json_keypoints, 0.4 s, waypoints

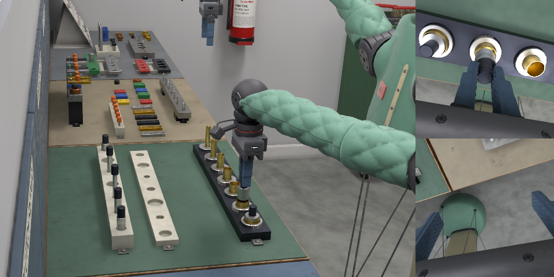R 623 -400 305, 0 0 -100, 0 -100 0, 110. L 614 263 102, 0 0 -100, 9 -100 0, 17. Base. Camera 922 1613 737, -15 -92 -36, -99 14 5
{"right": {"points": [623.1, -400.1, 425.0, 622.8, -334.9, 305.1, 622.8, -464.9, 304.9]}, "left": {"points": [614.1, 262.8, 222.1, 615.3, 244.1, 102.1, 612.0, 281.4, 102.2]}, "base": [0.0, 0.0, 0.000]}

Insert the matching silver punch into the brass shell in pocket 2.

{"right": {"points": [622.7, -400.0, 425.1, 622.5, -334.9, 305.2, 622.5, -464.9, 305.1]}, "left": {"points": [614.7, 260.3, 220.2, 615.6, 245.6, 100.2, 613.0, 275.0, 100.2]}, "base": [0.1, 0.0, 0.000]}
